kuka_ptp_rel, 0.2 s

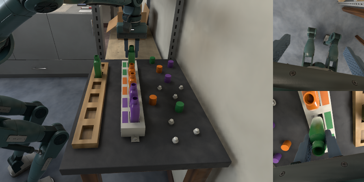R joints -34 127 23 81 -57 80 -41, 471 -456 125, 0 0 -100, -73 68 0, 28. L joints 151 25 -120 87 -38 97 -130, 398 124 319, 0 0 -100, 0 -100 0, 110. Torso joints 252. Base. Camera 16 -906 420, 59 54 -60, 69 -72 3

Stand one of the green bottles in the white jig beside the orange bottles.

R: PTP_REL {A1 -0.02, A2 -0.18, A3 -0.15, A4 0.34, A5 -0.16, A6 -0.32, A7 0.13}
R: GRIP(21.6)
